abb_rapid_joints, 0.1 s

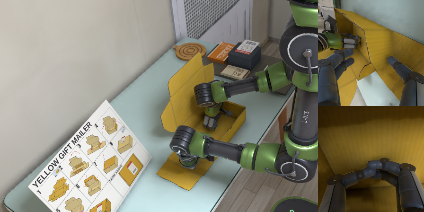R joints -30 16 62 -34 -97 -55, 495 -56 -3, 6 2 -100, 4 100 2, 0, tips 0 0 123, 12 2 125, -12 2 126. L joints 7 -6 94 14 -84 -87, 453 131 66, 19 -79 -59, -7 59 -81, 72, tips 0 45 145, 12 -44 146, -12 -44 147. Torso joints 681. Base. Camera -85 919 1114, 50 -57 -65, -82 -56 -14
T_ROB_R: MoveAbsJ [-29.6,15.8,61.9,-34.0,-96.9,-54.8], vmax, fine, tool0;
T_ROB_R: g_MoveTo 0.0;
T_ROB_R: Set_thumb [0.0,0.1,123.3];
T_ROB_R: Set_index [11.5,2.2,124.8];
T_ROB_R: Set_middle [-11.5,1.6,126.2];
T_ROB_L: MoveAbsJ [7.4,-6.2,94.2,13.6,-83.8,-87.5], vmax, fine, tool0;
T_ROB_L: g_MoveTo 72.3;
T_ROB_L: Set_thumb [0.0,45.2,145.4];
T_ROB_L: Set_index [11.5,-44.4,146.2];
T_ROB_L: Set_middle [-11.5,-44.1,146.7];
Set_torso [681.2];
Set_base [0.0,0.0,0.0];

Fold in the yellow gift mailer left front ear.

T_ROB_R: MoveAbsJ [-29.4,15.9,60.0,-34.1,-95.6,-54.1], vmax, fine, tool0;
T_ROB_R: Set_thumb [0.0,8.8,118.0];
T_ROB_R: Set_index [11.5,-6.8,122.7];
T_ROB_R: Set_middle [-11.5,-7.4,122.3];
T_ROB_L: MoveAbsJ [7.2,-6.0,94.2,13.6,-83.9,-87.2], vmax, fine, tool0;
T_ROB_L: Set_thumb [0.0,45.1,144.8];
T_ROB_L: Set_index [11.5,-43.4,146.1];
T_ROB_L: Set_middle [-11.5,-43.2,145.9];
Set_torso [680.4];
Set_base [0.0,-0.1,0.0];
